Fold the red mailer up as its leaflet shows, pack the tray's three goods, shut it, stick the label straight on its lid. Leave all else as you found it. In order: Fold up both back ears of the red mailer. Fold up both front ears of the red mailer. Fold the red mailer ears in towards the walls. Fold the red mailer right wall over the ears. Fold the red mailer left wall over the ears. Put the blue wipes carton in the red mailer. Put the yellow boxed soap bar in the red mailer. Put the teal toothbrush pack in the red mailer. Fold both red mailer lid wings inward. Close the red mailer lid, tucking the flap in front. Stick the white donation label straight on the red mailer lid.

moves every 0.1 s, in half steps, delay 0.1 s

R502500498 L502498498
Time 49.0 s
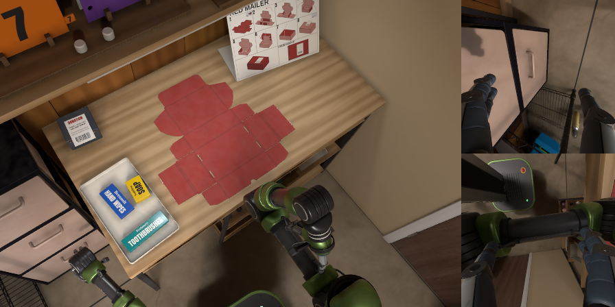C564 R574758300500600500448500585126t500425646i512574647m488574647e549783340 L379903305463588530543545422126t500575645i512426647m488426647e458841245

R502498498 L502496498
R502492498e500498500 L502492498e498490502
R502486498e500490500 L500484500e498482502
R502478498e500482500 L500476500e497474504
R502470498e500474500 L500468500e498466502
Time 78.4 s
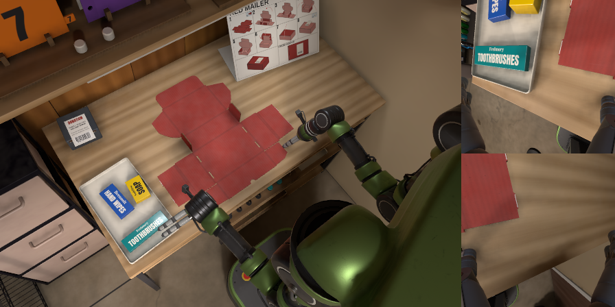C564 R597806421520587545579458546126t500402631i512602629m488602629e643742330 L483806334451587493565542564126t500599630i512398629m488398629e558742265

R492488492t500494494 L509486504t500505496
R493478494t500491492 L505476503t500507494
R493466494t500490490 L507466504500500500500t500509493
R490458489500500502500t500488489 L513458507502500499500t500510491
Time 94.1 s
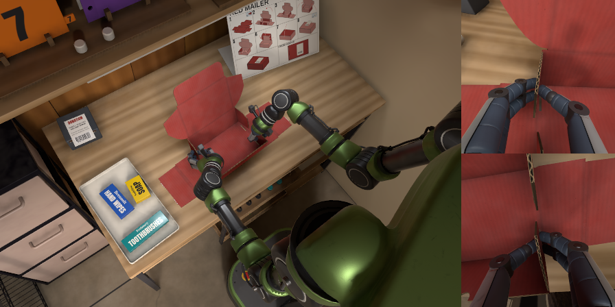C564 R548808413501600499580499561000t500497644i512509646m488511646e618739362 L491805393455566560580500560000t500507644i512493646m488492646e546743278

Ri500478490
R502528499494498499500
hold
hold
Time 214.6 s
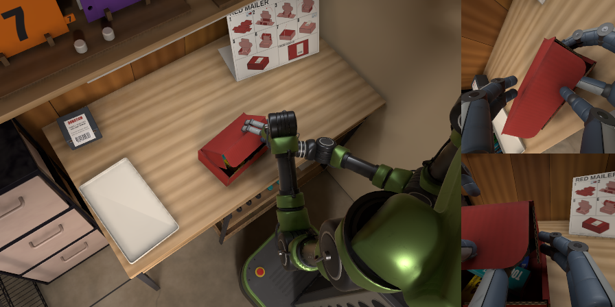C564 R552784414427506568568499573002t500490646i512509646m488509647e664741341 L541769398455577545578558477066t500543646i512459647m488459647e565742295

R514500484t500497499i500504500m500504500 Lt500499501
R536508466t500492499i500509500m500508500
R558512464491500495500t500482500i500516501m500515500
R573512480481504482500t500480500 Lt500501500
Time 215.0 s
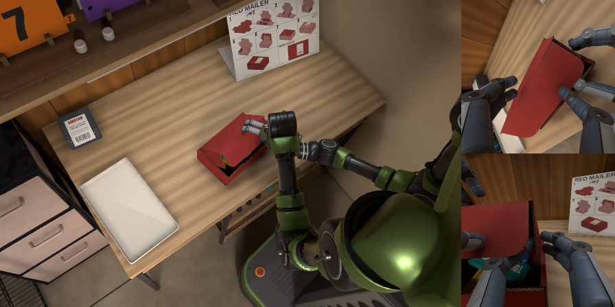C564 R557785411427508568568500574017t500482645i512516646m488516647e668740338 L541770398455577545578559478066t500542646i512459647m488459647e565742295

R568506506472508473500t500487500
R556500527467510469500t500497500i500504500
R543496539467510467500t500502501
R534494547467510467500
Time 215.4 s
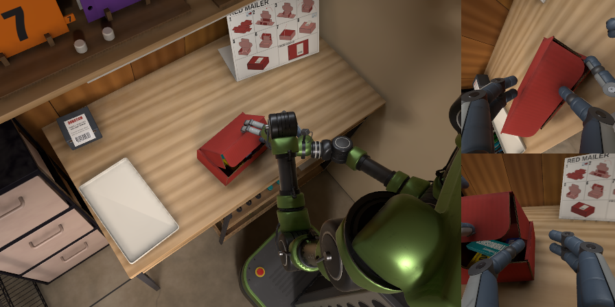C564 R567786414433531567571501571037t500471645i512526647m488526647e671737329 L541770397454577545577559478066t500542646i512459647m488459647e565742295

R515492557463508463500t500502500 Lt500500499
R484490577455502454500
R453488598447496447500
R431488611445492441500
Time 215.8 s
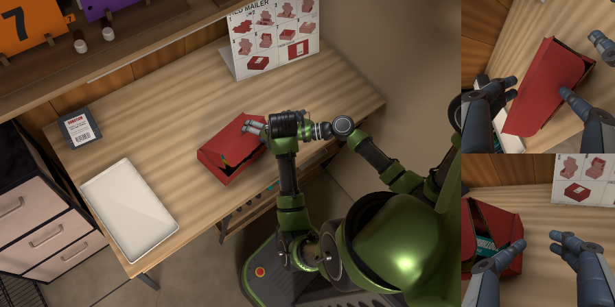C564 R566785425444561556571500570036t500473645i512526647m488526647e660741338 L541770397454577545577560478066t500542645i512459647m488459647e565742295

R416488612448490445500
R404490603456490452500
R395492589466490460500
R386496579476490468500 Lt500499501
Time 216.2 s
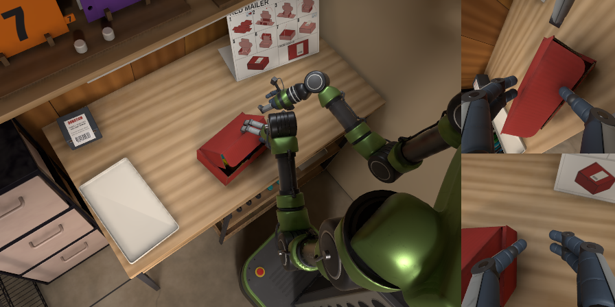C564 R551785443464587533567499574036t500473645i512526647m488526647e636741370 L540770398454577545577559478066t500542645i512459647m488459647e565742295

R379498558480488473500
R376504525479482475500
R378510483477478477500 L499500497500500500500
R385516443474474478500
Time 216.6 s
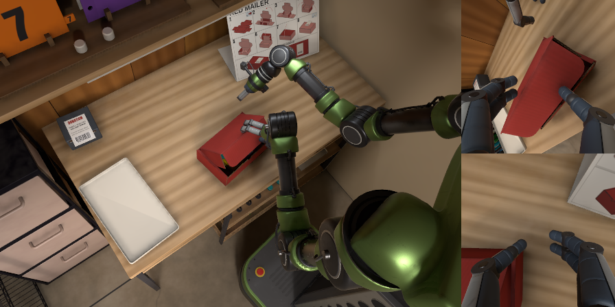C564 R530786450476595518560499580036t500473645i512526647m488526647e613729391 L540770398454577545577559478066t500542646i512459647m488459647e565742295

R402526419475476480500
R423544414480480484500
R452556421486488491500
R486552433493494495500
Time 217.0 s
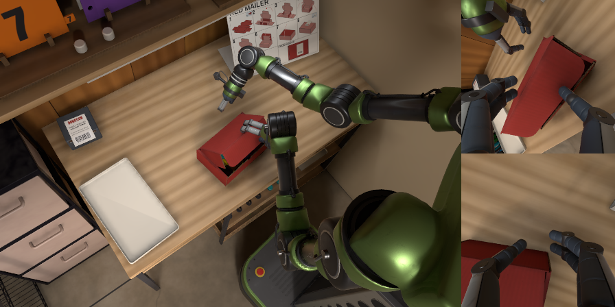C564 R515793436485599504549504587036t500473645i512526647m488526647e597717396 L540770398454577545577559478066t500542646i512459647m488459647e565742295

R516540444
R535522451
R538510461
R526502475
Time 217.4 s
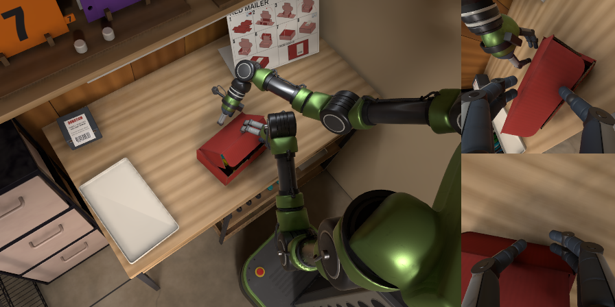C564 R519798427486599503549505587036t500473645i512526647m488526647e602724390 L540770397454577545577559478065t500542646i512459647m488459647e565742295

L500500500
R507502494
hold
hold
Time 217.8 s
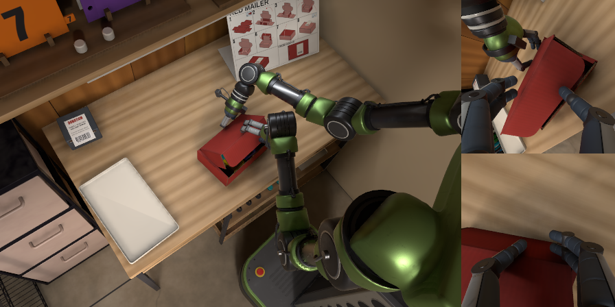C564 R520798427485599503549505587035t500474645i512526647m488526647e604725388 L540770398454577544577559477066t500542646i512459647m488459647e565742295

Rt500499501 Lt500500499
L500500500
R504502501500502500500t500498501 L493506508501500498500
R502502505500506500500 L486514516500498496500
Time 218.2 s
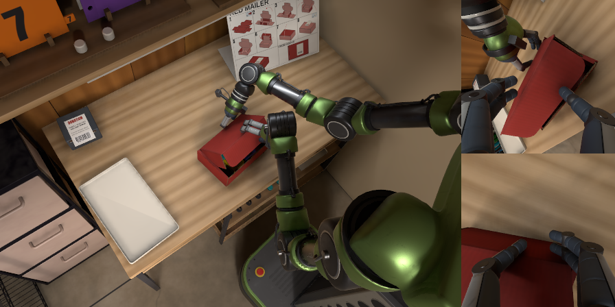C564 R520798427485599503550505587036t500473646i512526647m488526647e604725389 L540770398455577544578559477066t500543645i512459647m488459647e565742295

L484526515500492489500
Rt500499500 L488536510499488485500t500499501
L494544500498484482500
L498546493496486482500
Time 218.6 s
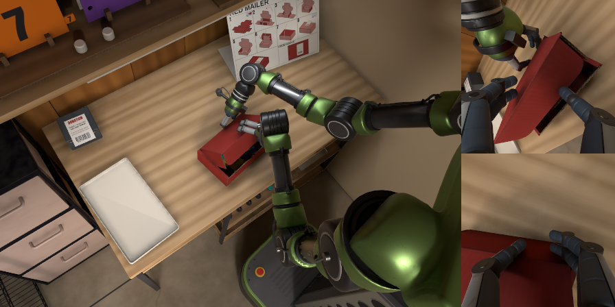C564 R520799427485599503552505585037t500472646i512526647m488526647e604725389 L538775400458581541583552481066t500542645i512459647m488459647e564741298

L504546489497490486500
Rt500501499 L509544486498494493500
L514540484
L517536483i500501500m500501500
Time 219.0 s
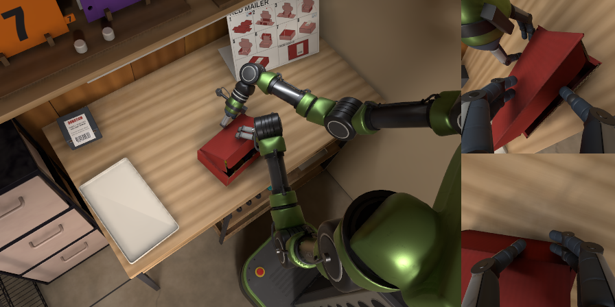C564 R520799427485599503552505586036t500472645i512526647m488526647e604725389 L539783398461584538587547484069t500543646i512459647m488456646e564742296

L520530480t500495500i500503500m500505500
L521526478t500493499i500505499m500507500
L521528478
L518534479t500496500m500509500
